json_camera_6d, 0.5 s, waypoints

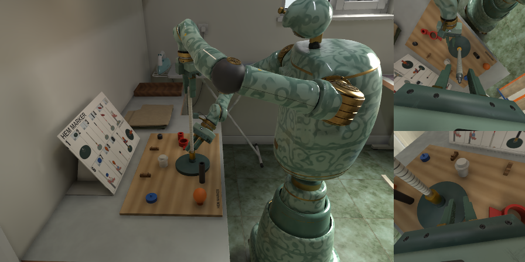R -32 84 1193, -61 79 -8, -60 -39 70, 20. L -27 -145 1001, 4 87 50, 46 43 -78, 39. Base. Camera 713, -3 -87 -49
{"right": {"position": [-0.032, 0.084, 1.193], "rotation": [-0.526, -0.471, -0.708, -0.597, -0.388, 0.702], "gripper": 0.020}, "left": {"position": [-0.027, -0.145, 1.001], "rotation": [0.886, -0.258, 0.385, 0.462, 0.426, -0.778], "gripper": 0.039}, "base": [0.000, 0.000, 0.000]}

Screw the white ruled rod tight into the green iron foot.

{"right": {"position": [-0.032, 0.084, 1.193], "rotation": [-0.526, -0.471, -0.708, -0.597, -0.388, 0.702], "gripper": 0.020}, "left": {"position": [-0.026, -0.143, 1.002], "rotation": [0.886, -0.254, 0.388, 0.462, 0.420, -0.781], "gripper": 0.000}, "base": [0.000, 0.000, 0.000]}
